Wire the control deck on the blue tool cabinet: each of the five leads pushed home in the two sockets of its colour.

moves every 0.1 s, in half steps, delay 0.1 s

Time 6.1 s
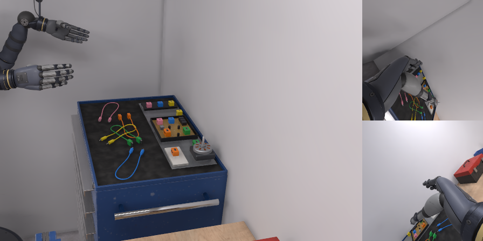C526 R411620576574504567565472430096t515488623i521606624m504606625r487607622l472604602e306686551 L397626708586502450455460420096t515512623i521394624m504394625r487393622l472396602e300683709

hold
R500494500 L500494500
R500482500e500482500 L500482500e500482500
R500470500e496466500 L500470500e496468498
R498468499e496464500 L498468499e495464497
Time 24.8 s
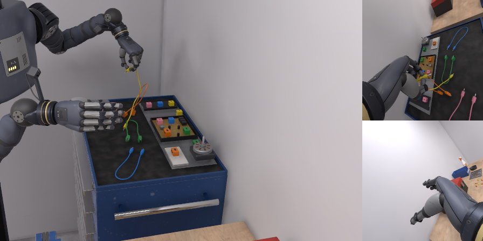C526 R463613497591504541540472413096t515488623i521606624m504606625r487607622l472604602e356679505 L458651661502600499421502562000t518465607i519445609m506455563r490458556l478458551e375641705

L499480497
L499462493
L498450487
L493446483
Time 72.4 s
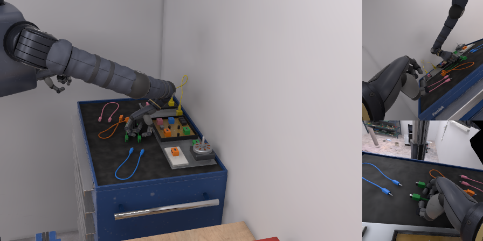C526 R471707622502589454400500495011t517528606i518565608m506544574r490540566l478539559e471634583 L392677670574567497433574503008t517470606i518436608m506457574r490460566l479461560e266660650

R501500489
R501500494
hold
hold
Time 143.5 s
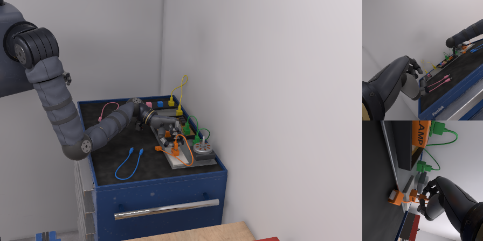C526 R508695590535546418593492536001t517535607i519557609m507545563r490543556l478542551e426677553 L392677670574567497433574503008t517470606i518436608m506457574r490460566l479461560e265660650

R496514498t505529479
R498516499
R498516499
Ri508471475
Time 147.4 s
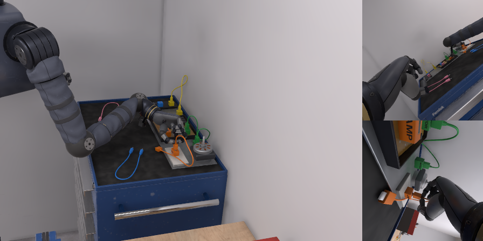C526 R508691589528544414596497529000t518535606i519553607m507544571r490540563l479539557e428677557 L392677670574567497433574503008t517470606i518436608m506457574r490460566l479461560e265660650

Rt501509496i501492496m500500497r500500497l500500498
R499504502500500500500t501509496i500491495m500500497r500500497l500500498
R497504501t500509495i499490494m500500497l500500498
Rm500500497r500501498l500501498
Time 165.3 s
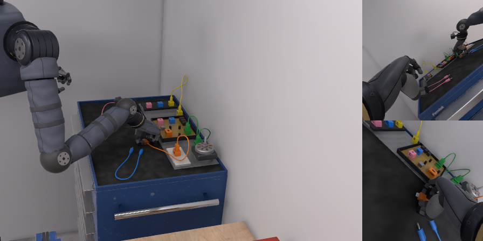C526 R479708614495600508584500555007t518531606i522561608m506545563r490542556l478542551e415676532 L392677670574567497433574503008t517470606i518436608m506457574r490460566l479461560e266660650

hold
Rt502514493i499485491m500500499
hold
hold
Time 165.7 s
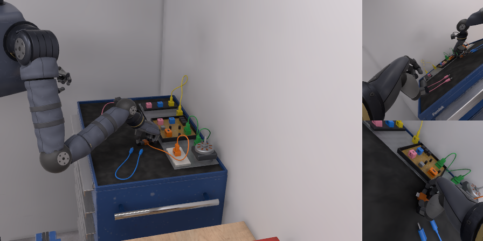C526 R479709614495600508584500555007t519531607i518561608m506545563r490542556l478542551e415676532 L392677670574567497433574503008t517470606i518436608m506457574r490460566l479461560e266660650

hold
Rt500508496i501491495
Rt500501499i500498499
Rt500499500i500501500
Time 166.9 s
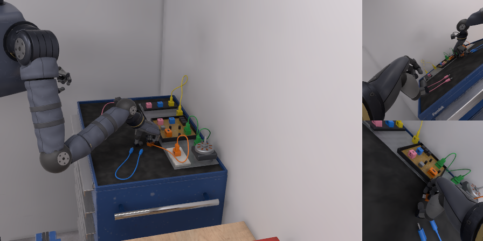C526 R479709614495600508584500555018t518524606i517570608m506543571r490540562l478539556e415676532 L392677670574567497433574503008t517470606i518436608m506457574r490460566l479461560e266660650

Rr500500502
R501500498504500502500m500500501r500500502
R502500496513496509500r500500502l500500501
R504500497521494516500r500500502
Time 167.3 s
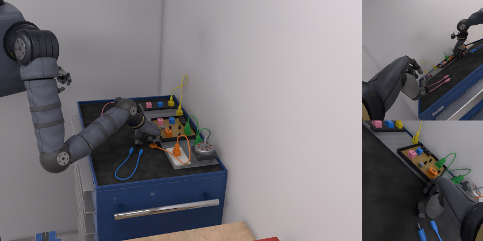C526 R479709614493599511583500555018t517524606i517570608m506543574r490540564l479539559e415676532 L392677670574567497433574503008t517470606i518436608m506457574r490460566l479461560e266660650

R505498496526494519500
R503500495526494519500
R505502496524494515500
R504504497518496512500
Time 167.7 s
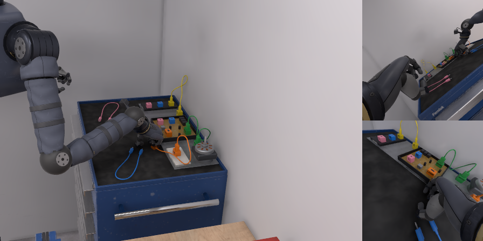C526 R479708614479594528581500559018t517524606i517570608m506543574r490540566l479539560e417674527 L392677670574567497433574503008t517470606i518436608m506457574r490460566l479461560e266660650

R501506498510498507500
hold
Rr500501501
hold
hold
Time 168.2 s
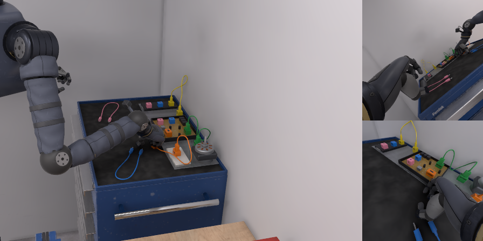C526 R480707614476591534580499561018t517524606i517570608m506543574r490540566l479539560e418673525 L392677670574567497433574503008t517470606i518436608m506457574r490460566l479461560e266660650

hold
hold
R498508499
hold
hold
Rr500500501
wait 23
Rr499500501
hold
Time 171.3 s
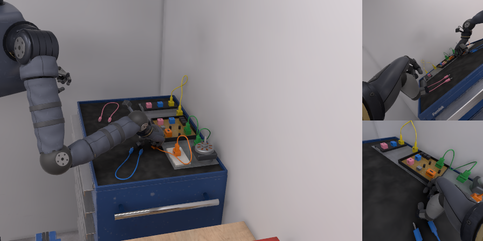C526 R480707614476591534580499560018t517524606i517570608m506543574r490540566l479539560e418673525 L392677670574567497433574503008t517470606i518436608m506457574r490460566l479461560e266660650

hold
Rr500500501
hold
hold
Rr501500501
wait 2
R498500499
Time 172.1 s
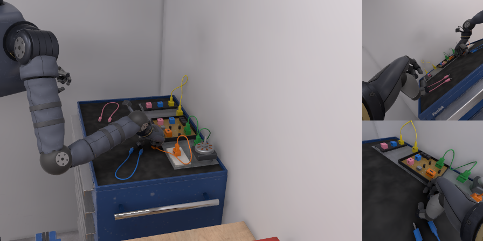C526 R480707614476591534580499560018t517524606i517570608m506543574r490540567l479539560e418673525 L392677670574567497433574503008t517470606i518436608m506457574r490460566l479461560e266660650

R500492500500500500500
R500482500
R501474498r500500499
R516474484496500498500
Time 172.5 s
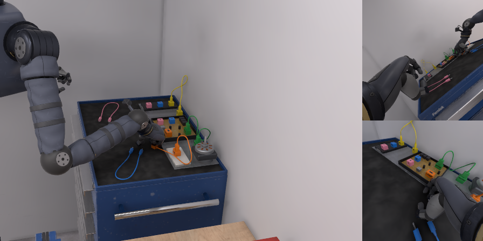C526 R480705614476591534580499560018t517524606i517570608m506543574r490540567l479539560e418672524 L392677670574567497433574503008t517470606i518436608m506457574r490460566l479461560e266660650

R533478468491502495500
R542488459488502493500
R543496458488502493500
R529498472493502496500
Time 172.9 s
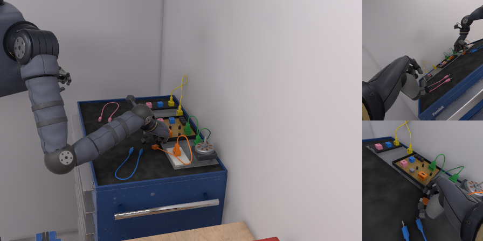C526 R486701608479593529580500560018t517524606i517570608m506543574r490540566l479539560e423670521 L392677670574567497433574503008t517470606i518436608m506457574r490460566l479461560e266660650

hold
hold
hold
hold
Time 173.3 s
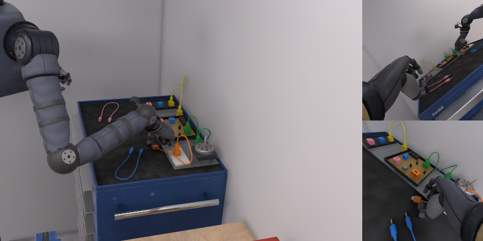C526 R490701604481595526581500559018t517524606i517570608m506543574r490540566l479539560e424668520 L392677670574567497433574503008t517470606i518436608m506457574r490460566l479461560e266660650

hold
R496508503499488497500
R493516505499478493500e507494495
R494520503501476494500e507496495
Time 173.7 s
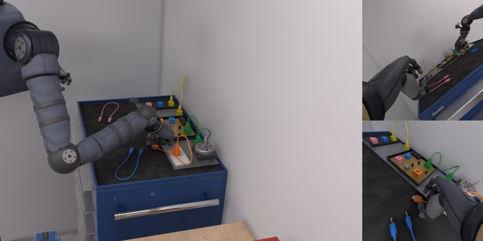C526 R489702604481595525577499564018t517524606i517570608m506543574r490540566l479539560e425668520 L392677670574567497433574503008t517470606i518436608m506457574r490460566l479461560e266660650

R496522503500480496500e509496496
R499520502
R500518500
R498514499
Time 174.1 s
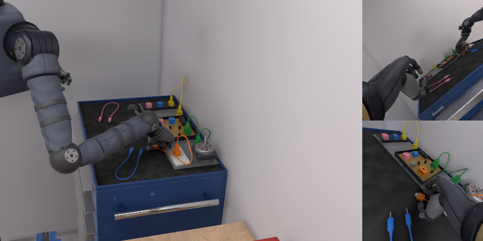C526 R488707605481596523569497572018t517524606i517570608m506543574r490540566l479539560e426667519 L392677670574567497433574503008t517470606i518436608m506457574r490460566l479461560e265660650

R500510500500500500500
hold
hold
hold
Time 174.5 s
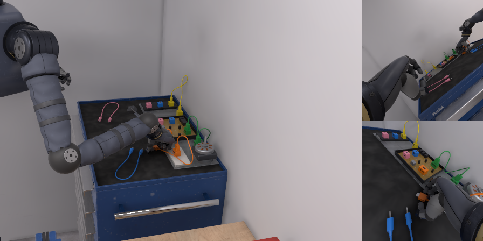C526 R489708605482596523569496572018t517524606i517570608m506543574r490540566l479539560e426668519 L392677670574567497433574503008t517470606i518436608m506457574r490460566l479461560e265660650

R498502499495502497500r500501500
R498500499490504493500
R501502498492504493500
R500504500
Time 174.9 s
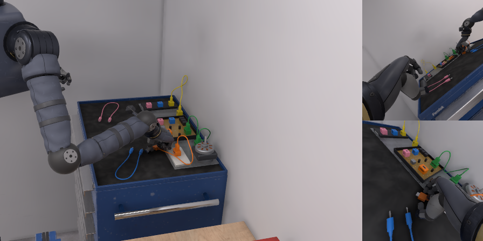C526 R489708605486597519570497571018t517524606i517570608m506543574r490541566l479539560e425668519 L392677670574567497433574503008t517470606i518436608m506457574r490460566l479461560e265660650

hold
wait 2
R501504498
R501506498r500499500
hold
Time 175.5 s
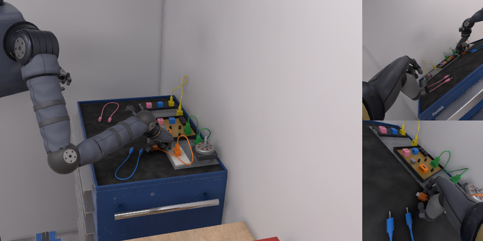C526 R489708605487597519570496571018t517524606i517569607m506543574r490541566l479539560e425668520 L392677670574567497433574503008t517470606i518436608m506457574r490460566l479461560e265660650

R501506498
hold
Ri499500501
Rt500504500i500497501
Rt500505500i500496501
Ri500496501
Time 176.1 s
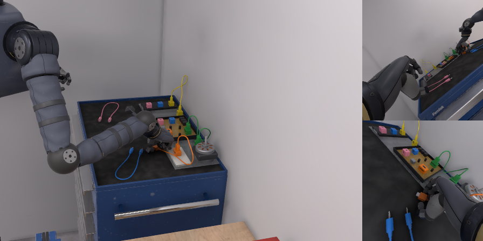C526 R489708605487597519570496571015t517526607i517567607m506543574r490540566l479539560e425668520 L392677670574567497433574503008t517470606i518436608m506457574r490460566l479461560e265660650

Rt500503500i500495501
Ri500495500
Rt500502500i500495500
Rt500500499i500498499
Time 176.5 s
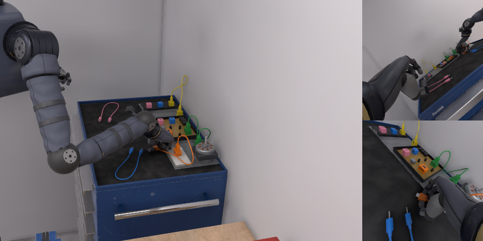C526 R489708605487597519570496571009t517529607i518563608m506543574r490540566l479539560e425668520 L392677670574567497433574503008t517470606i518436608m506457574r490460566l479461560e265660650

Rt501506497i502493496m500500498r500501498l500500498
Rt501512494i502488493m500500497r500500497l501500497
Rt502513494i503487493m500500497r500500497
Rt502514494i503485493m500500497r500500497l501501497
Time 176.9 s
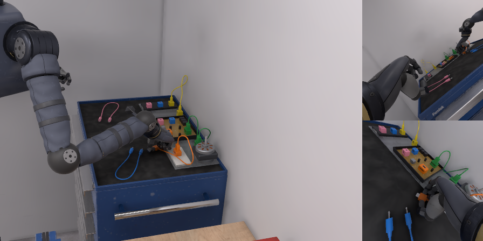C526 R489708605487597519570496571007t518530606i518561607m506543572r490540564l479539557e425668520 L392677670574567497433574503008t517470606i518436608m506457574r490460566l479461560e265660650

Rt501515493m500500497r500500497
Ri500485492m500500497r500500497l500500498
Rt502515492m500500497r500500497l500500498
hold
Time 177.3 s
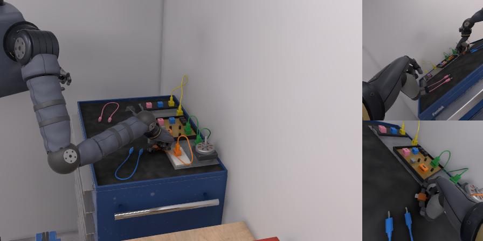C526 R489708604487597518570496571006t517531607i524561608m506543568r490540561l479540555e425668520 L392677670574567497433574503008t517470606i518436608m506457574r490460566l479461560e265660650

Rm500500497r500501497l500501498
hold
Rt503514492i496484490m500501497r500501498l500501498
hold
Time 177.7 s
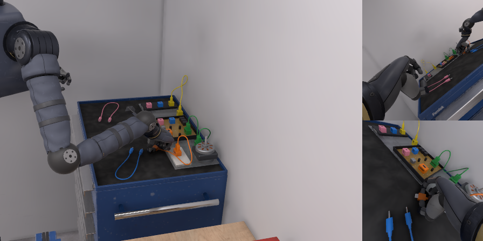C526 R489709604487597518571496571006t516532607i525561609m506544565r490541558l479541552e425668520 L392677670574567497433574503008t517470606i518436608m506457574r490460566l479461560e265660650

Rt504514492r499501499l500501499
hold
Rt504515491i499483489r500501499
R500496500t505518490i500481488r500501499
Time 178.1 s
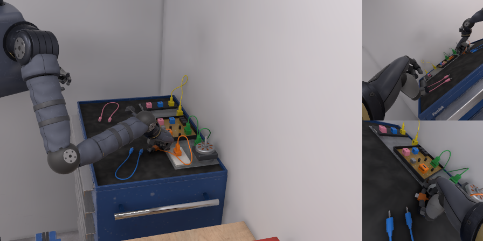C526 R489709604487597518570496571006t517532607i522561609m506544563r490542557l478542551e425668520 L392677670574567497433574503008t517470606i518436608m506457574r490460566l479461560e265660650

R500488500
R498474504t503517490i502482489m500501499r500501499
R495462509t502513493i503487493l500500499
R494470506t501508495i502491495r500501499
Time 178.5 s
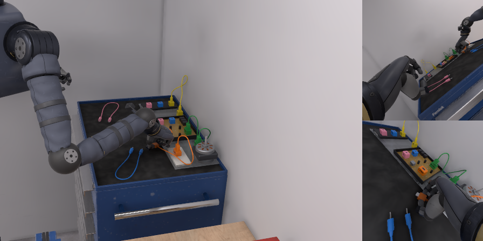C526 R488705605486597518571497571007t520531607i518561608m506545563r490543556l478542551e426668519 L392677670574567497433574503008t517470606i518436608m506457574r490460566l479461560e265660650

Rt501508496
hold
hold
R503490504491490491500t500509495l500500501
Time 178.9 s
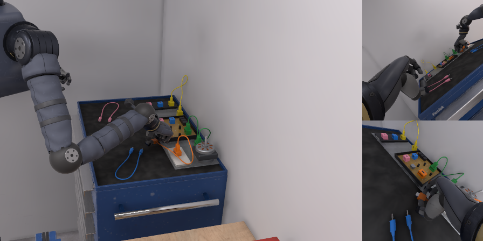C526 R488702606486597518571497571007t520531607i518561608m506545562r490543555l478542550e426667519 L392677670574567497433574503008t517470606i518436608m506457574r490460566l479461560e265660650

R503478506482478483500i501490495
R503472511478472477500t500510495
R506472515475468471500
R507472520474464468500
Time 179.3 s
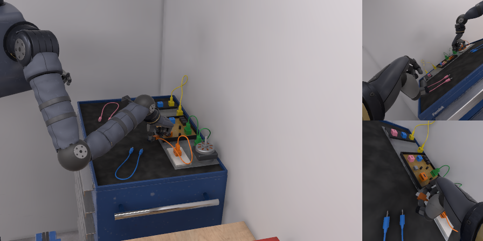C526 R489698607499600504557498582007t520531607i518561608m506545562r490543555l478542551e433665519 L392677670574567497433574503008t517470606i518436608m506457574r490460566l479461560e265660650

R510472524476464464500
R513476527478464461500
R513478527481462460500
R513480527483462459500
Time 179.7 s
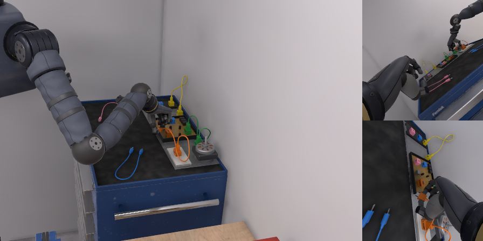C526 R493692612528595489532501595007t520531607i518561608m506545562r490543555l478542551e442660521 L392677670574567497433574503008t517470606i518436608m506457574r490460566l479461560e265660650

R513482530486462458500t500512493i502487493l501500500
R512484532492462457500t500514492i503485492
R515488531494462456500t500512494i502487494
R515492531497462455500t500514492i503485492
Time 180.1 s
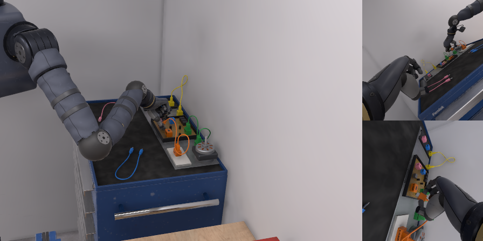C526 R497687618560580494504504600007t520531607i518561608m506545562r490543555l478542551e447657522 L392677670574567497433574503008t517470606i518436608m506457574r490460566l479461560e265660650

R515496531499464456500t501516491i504483490
R514502528502464458500t501519489i504482488
R513506525506466460500t501518490i504482489
R509512521506470464500t501519489
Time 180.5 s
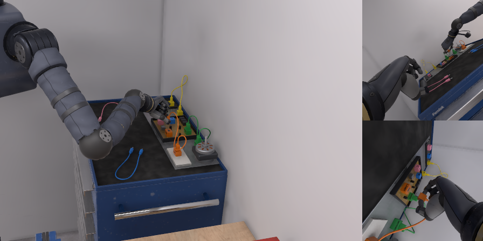C526 R501686626582555514478507597007t519531607i518561608m506545562r490543555l478542551e448655520 L392677670574567497433574503008t517470606i518436608m506457574r490460566l479461560e265660650

R508518515506476472500t500515492i503485491
R506522510504484484500t500510494i502489494l500500499
R502524505503494495500t500509495
R501516503501498498500
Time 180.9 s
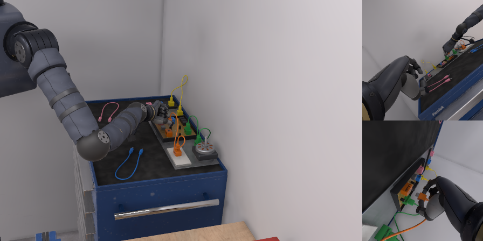C526 R503689630587540529465509593007t519531607i518561608m506545562r490543555l478542550e447655519 L392677670574567497433574503008t517470606i518436608m506457574r490460566l479461560e265660650

R501510503l500500501
R502504501
hold
hold
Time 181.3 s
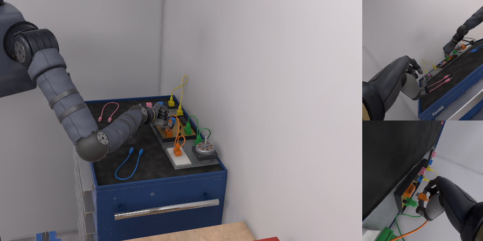C526 R503691630587539530464509593007t519531607i518561608m506545562r490543555l478542551e446657520 L392677670574567497433574503008t517470606i518436608m506457574r490460566l479461560e265660650

R500500500
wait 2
R498508499499500497500
R498514499497498496500
R498512499
R500508500
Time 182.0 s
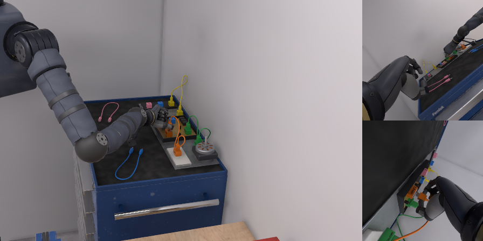C526 R503693630587538530464510593007t519531607i518561608m506545562r490543555l478542551e445657520 L392677670574567497433574503008t517470606i518436608m506457574r490460566l479461560e265660650

R498510499
R500508500
R500506500
R500506500t500512494i503487493r500500501l501500500
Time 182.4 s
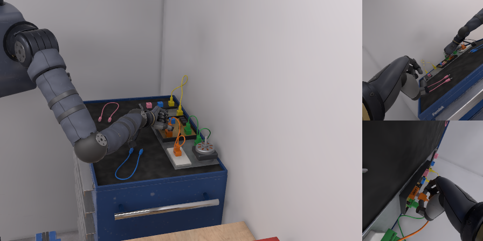C526 R503694630588538530464510593007t519531607i518561608m506545562r490543555l478542551e445658520 L392677670574567497433574503008t517470606i518436608m506457574r490460566l479461560e265660650

Rt500514492i503485491
Rt500516491i503483490
Rt501518490i502481488
Rt503520488i502479486
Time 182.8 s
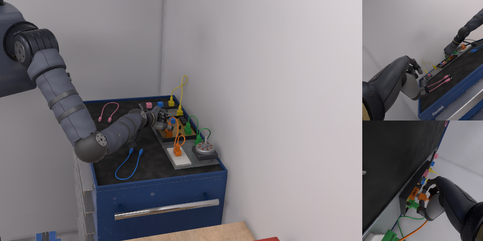C526 R503695630587538530464510593007t517531607i520561608m506545562r490543556l478542551e444658520 L392677670574567497433574503008t517470606i518436608m506457574r490460566l479461560e265660650

Rt503521487i503478485
hold
hold
R498506499504500502500t503523486i505477484
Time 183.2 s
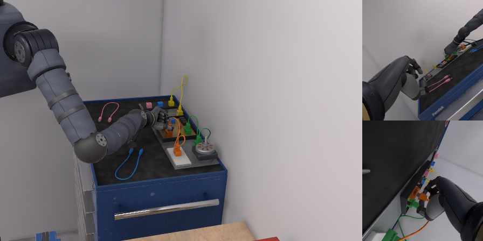C526 R503695630587538530464510593007t518531607i518561608m506545562r490543556l478542551e444658520 L392677670574567497433574503008t517470606i518436608m506457574r490460566l479461560e265660650

R497510496507500504500t503525484i505476482
R499512497507500504500
R499514497i506475482
hold
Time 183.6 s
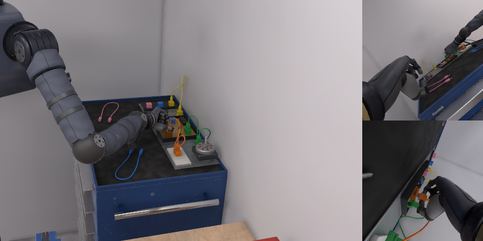C526 R503695630587538532463505593007t517532607i518561608m506545562r490543556l478542551e443659520 L392677670574567497433574504008t517470606i518436608m506457574r490460566l479461560e265660650

R499514497
hold
hold
hold
R496510498t503521486i505478485
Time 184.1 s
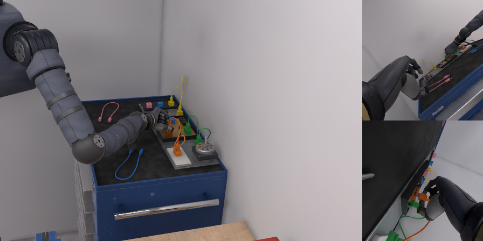C526 R503695630587538532463505593007t517532607i518561608m506545562r490543556l478542551e443659520 L392677670574567497433574503008t517470606i518436608m506457574r490460566l479461560e265660650

R496508498t503519489i504480488
R496506498t503517490i504482489
R495506497t502515491i503484490
Rt502514492i503485491
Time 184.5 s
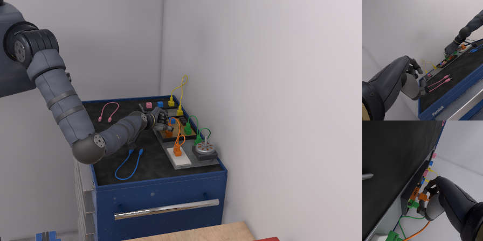C526 R503695630587538532463506593007t517532607i518561608m506545562r490543556l478542551e443659519 L392677670574567497433574503008t517470606i518436608m506457574r490460566l479461560e265660650

Rt502513492
R498510495t503512493i500485491
Rt503512494
Rt503511494i498486491
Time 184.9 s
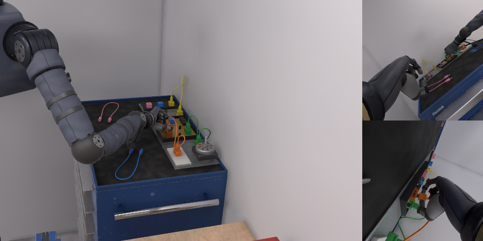C526 R502695630587538532463505593007t517532606i523561609m506545562r490543556l478542551e443659519 L392677671574567497433574503008t517470606i518436608m506457574r490460566l479461560e265660650

hold
Rt504511494
Ri499486492
hold
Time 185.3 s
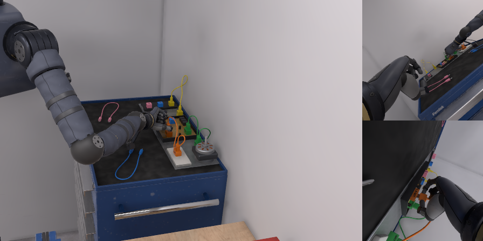C526 R502695630587538532463505593007t517532606i520562609m506545562r490543556l478542551e442659519 L392677670574567497433574503008t517470606i518436608m506457574r490460566l479461560e265660650

hold
hold
R500504500
R502502501
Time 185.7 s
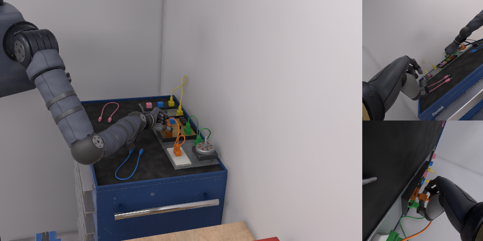C526 R502695629587538532463506593007t518531607i518562608m506545562r490543556l478542551e442659519 L392677670574567497433574504008t517470606i518436608m506457574r490460566l479461560e265660650

R501500503
hold
R500500500
hold
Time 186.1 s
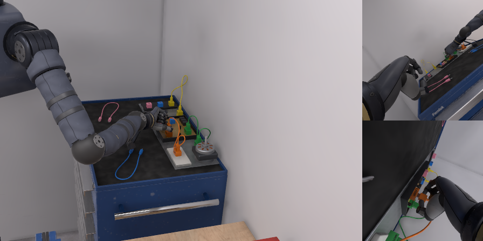C526 R502695629587538532463506593007t518531607i518561608m506545562r490543556l478542551e443659519 L392677670574567497433574503008t517470606i518436608m506457574r490460566l479461560e265660650

hold
hold
R500502500498500499500t502518490i504481488m500499501
R502502501t503525485i506476483
R502506501t503525484i506476482
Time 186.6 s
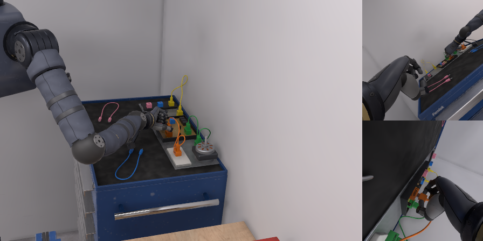C526 R502695629587538532463506593007t519531607i518561608m506545562r490543556l478542551e443658519 L392677670574567497433574503008t517470606i518436608m506457574r490460566l479461560e265660650

R501508498t503527483i506474481
R501510498i506474482m500501500
R501512498502502501500
R501512498
